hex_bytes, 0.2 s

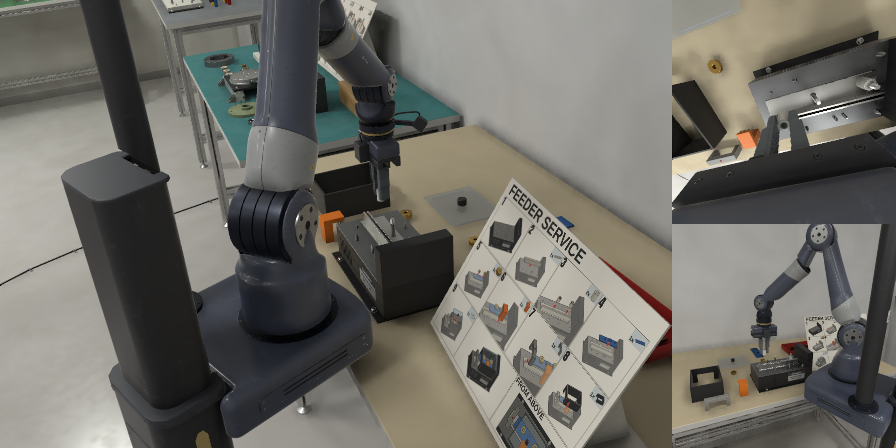R 32 628 1271, 0 100 1, 32 1 -95, 17. Base. Camera 1629, -5 48 88, 100 10 0

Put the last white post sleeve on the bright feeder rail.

8009A4816800800800FFF800800800
